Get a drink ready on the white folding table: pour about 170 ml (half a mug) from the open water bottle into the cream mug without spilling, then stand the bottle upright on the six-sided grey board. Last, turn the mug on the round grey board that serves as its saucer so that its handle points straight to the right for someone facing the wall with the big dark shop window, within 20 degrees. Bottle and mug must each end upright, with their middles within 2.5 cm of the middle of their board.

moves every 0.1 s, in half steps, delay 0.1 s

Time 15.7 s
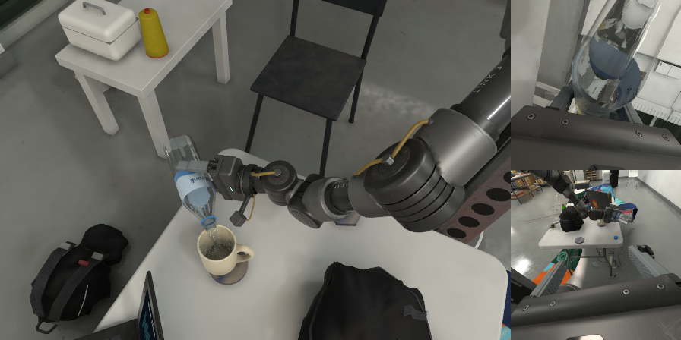C556 R566616486466537414406488532110e644613564 L462675362406522524477403500064e555610317

L502490501
L502492501503500503500
L500492500
hold
hold
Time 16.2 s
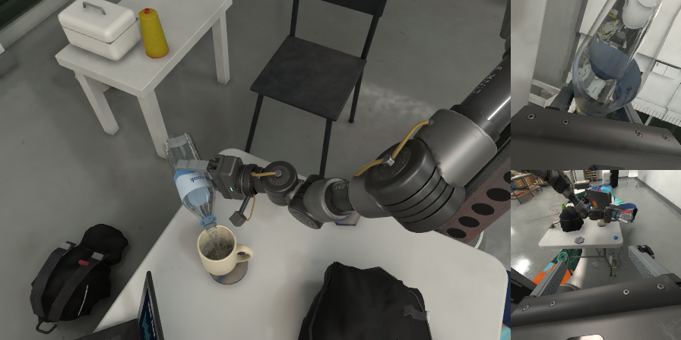C556 R566616486466537414406488532110e644613564 L462673363405520524479402498064e555611317

hold
hold
hold
hold
hold
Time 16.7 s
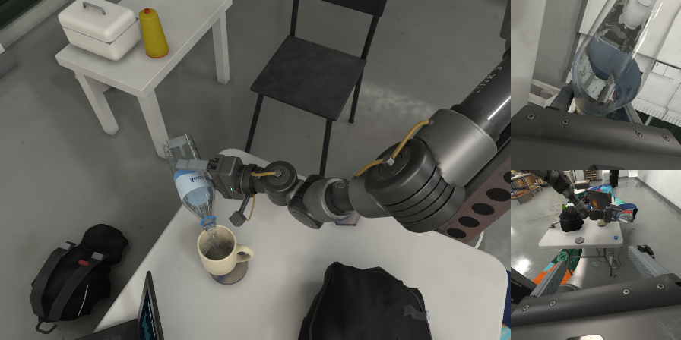C556 R566616486466537414406488532110e644613564 L462673362405520524479402498064e555611317

hold
hold
hold
hold
hold
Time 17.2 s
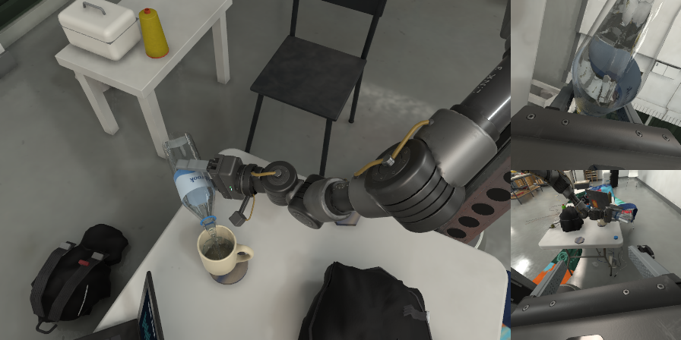C556 R566616486466537414406488532110e644613564 L462673362405520524479402498064e555611317

hold
hold
hold
hold
hold
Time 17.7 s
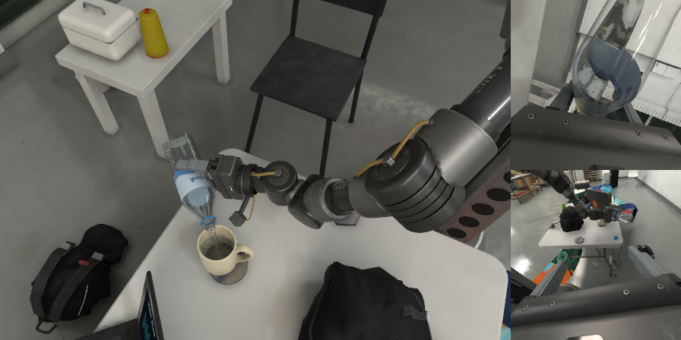C556 R566616486466537414406488532110e644613564 L462673362405520524479402498063e555611317

L502496501498500499500
L502500499489500495500
L504502495479500492500
L504502493472500488500
L506502493466500487500
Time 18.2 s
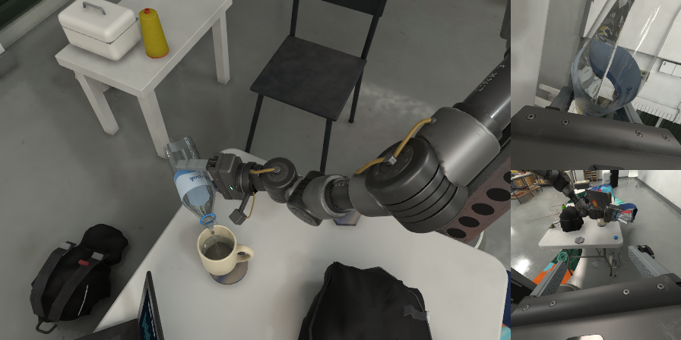C556 R566616486466537414406488532110e644613564 L462674362407529521473404510063e554607315

L504498493464500486500
L506496493464502486500
L510492494464502486500
L518490495464504488500
L536490497468512495500
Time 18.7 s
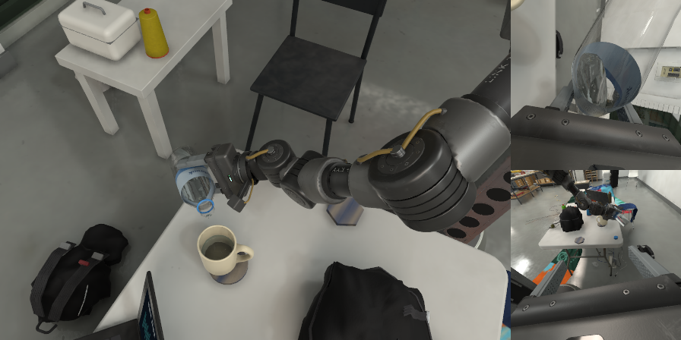C556 R566616486466537414406488532110e644613564 L464674360411545510462417541063e552599312

L554490498470522502500
L569492498474528505500
L573492499475530508500e520480472
L575492500477530508500
L576494502477532508500
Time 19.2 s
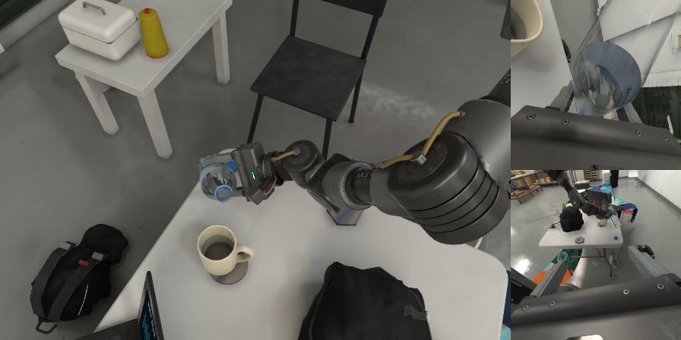C556 R566616486466537414406488532110e644613564 L479673359413546518475428565063e556594306

L577494500477532508500
L577494500477530508500
L577494498477530508500
L577492498477532508500
L579494501477532508500
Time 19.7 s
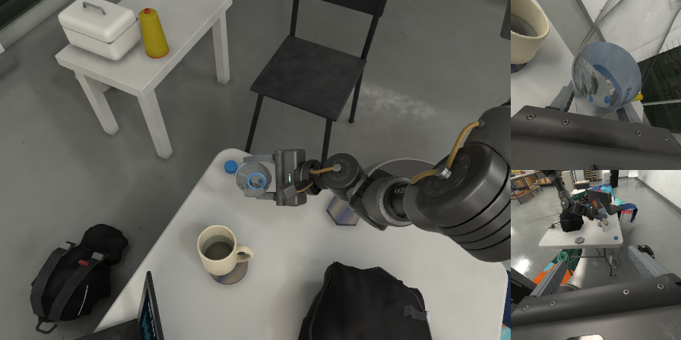C556 R566616486466537414406488532110e644613564 L500672359418546533502445583063e563590299

L577494500477530508500
L577496500477530508500
L577496498477532508500
L577496498477532508500
L579494499477532508500
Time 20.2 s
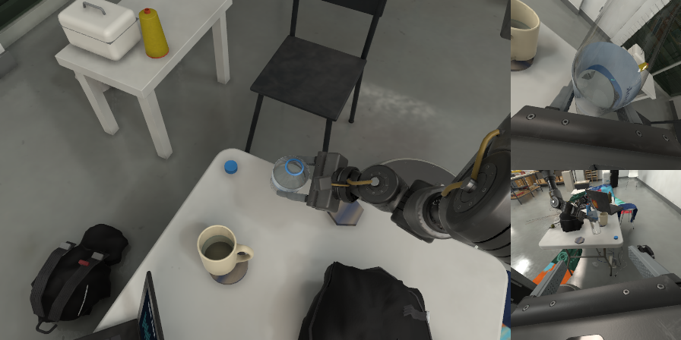C556 R566616486466537414406488532110e644613564 L520671359425549544529464589063e569586294

L579494501477532508500
L579496499477530508500
L579496499477530508500
L580496497475532508500
L577496498477532508500
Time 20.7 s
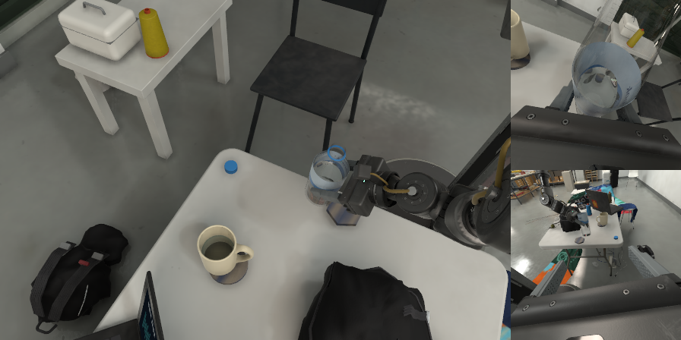C556 R566616486466537414406488532110e644613564 L540670358435555553555486583063e573581290

L577500498478530506500
L565514497482524505500
L546528498486518505500
L525536501493510502500
L508530500
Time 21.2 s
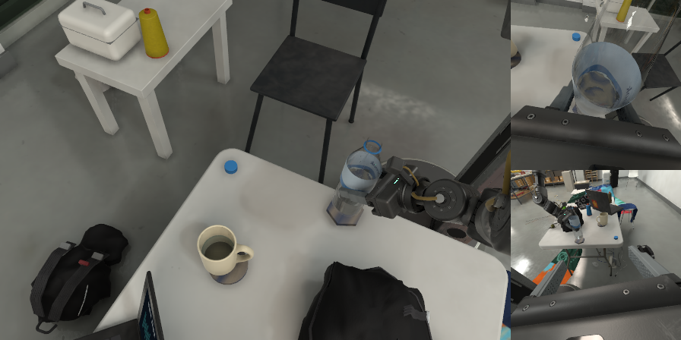C556 R566616486466537414406488532110e644613564 L554675358443560556570500572063e574583290

L500522500e489520509
L500516500
hold
hold
hold
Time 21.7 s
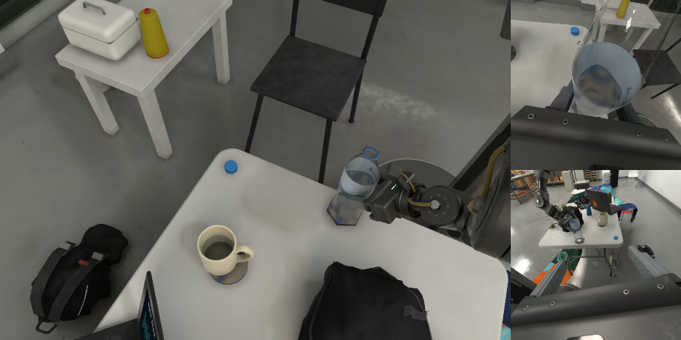C556 R566616486466537414406488532110e644613564 L554679358443560556570500572063e572587292

hold
L502502501500500500535
hold
hold
hold
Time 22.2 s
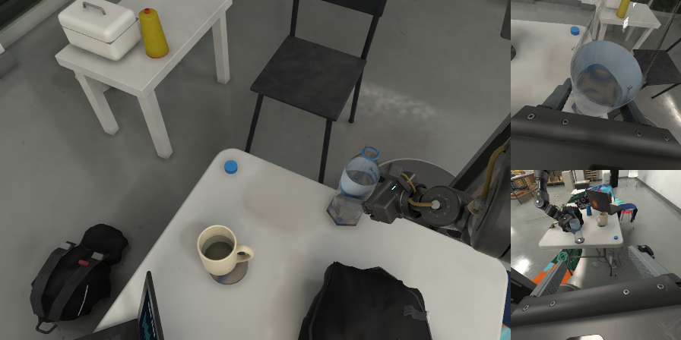C556 R566616486466537414406488532110e644613564 L554679358443560556570500572084e572587292

hold
hold
hold
hold
hold
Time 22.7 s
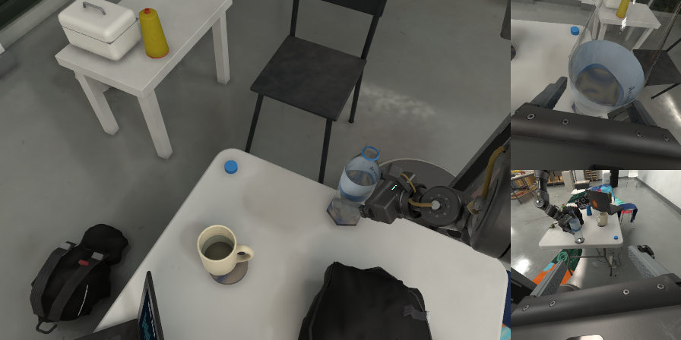C556 R566616486466537414406488532110e644613564 L554679358443560556570500572098e572587292

hold
L498500499
hold
hold
hold
